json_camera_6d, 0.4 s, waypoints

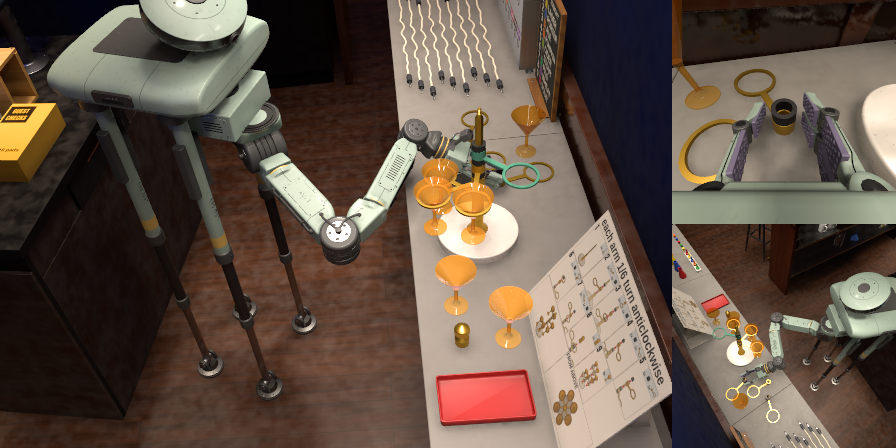R 425 -134 1932, 92 40 6, -27 70 -66, 47. Base. Camera 2209, -12 -70 -70
{"arm": {"position": [0.425, -0.134, 1.932], "rotation": [0.302, -0.589, -0.750, -0.267, 0.703, -0.659], "gripper": 0.047}, "base": [0.000, 0.000, 0.000]}

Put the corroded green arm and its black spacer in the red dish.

{"arm": {"position": [0.352, -0.209, 1.837], "rotation": [0.354, -0.568, -0.743, -0.261, 0.703, -0.662], "gripper": 0.047}, "base": [0.000, 0.000, 0.000]}
